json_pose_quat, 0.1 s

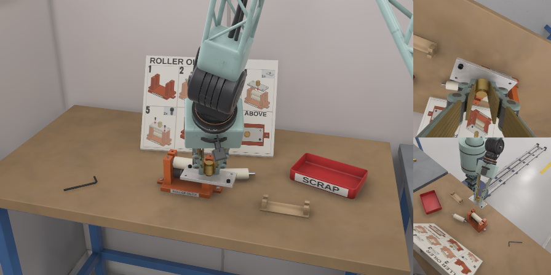R 568 -471 136, 19 -53 -83, 95 32 2, 25. Camera 301 475 721, 25 -85 -46, -96 -28 0
{"arm": {"position": [0.568, -0.471, 0.136], "rotation": [0.242, 0.561, 0.774, -0.165], "gripper": 0.025}}

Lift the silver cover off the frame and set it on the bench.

{"arm": {"position": [0.538, -0.442, 0.091], "rotation": [0.230, 0.565, 0.775, -0.167], "gripper": 0.000}}
